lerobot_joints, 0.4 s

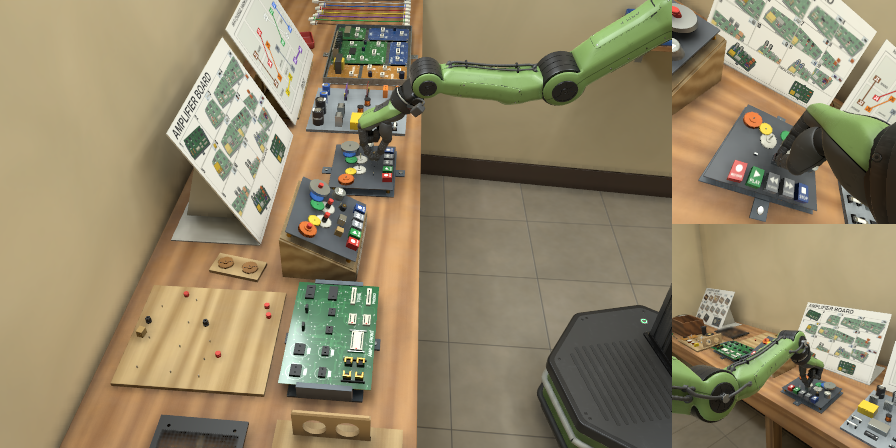R joints 44 12 54 -62 19, 709 -293 53, 2 5 -100, 92 -39 0, 0, tips 15 41 123, 17 53 124, 7 45 63, -10 42 56. Torso joints 714. Base. Camera 963 935 894, -10 -76 -64, -99 15 -2
{"j1.pos": 43.6, "j2.pos": 11.5, "j3.pos": 53.9, "j4.pos": -62.0, "j5.pos": 18.9, "grip.pos": 0, "thumb_x.pos": 14.9, "thumb_y.pos": 40.6, "thumb_z.pos": 123.3, "index_x.pos": 16.6, "index_y.pos": 52.9, "index_z.pos": 124.4, "middle_x.pos": 6.5, "middle_y.pos": 44.8, "middle_z.pos": 62.9, "ring_x.pos": -10.0, "ring_y.pos": 42.1, "ring_z.pos": 56.3, "t1.pos": 713.6, "forward.pos": 0.0, "left.pos": 0.0, "turn_left.pos": 0.0}

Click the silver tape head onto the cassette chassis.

{"j1.pos": 43.3, "j2.pos": 11.4, "j3.pos": 53.3, "j4.pos": -61.2, "j5.pos": 19.0, "grip.pos": 0, "thumb_x.pos": 15.9, "thumb_y.pos": 48.2, "thumb_z.pos": 120.4, "index_x.pos": 18.1, "index_y.pos": 45.7, "index_z.pos": 121.6, "middle_x.pos": 6.5, "middle_y.pos": 44.8, "middle_z.pos": 63.4, "ring_x.pos": -10.0, "ring_y.pos": 42.2, "ring_z.pos": 56.2, "t1.pos": 713.5, "forward.pos": 0.0, "left.pos": 0.0, "turn_left.pos": 0.0}
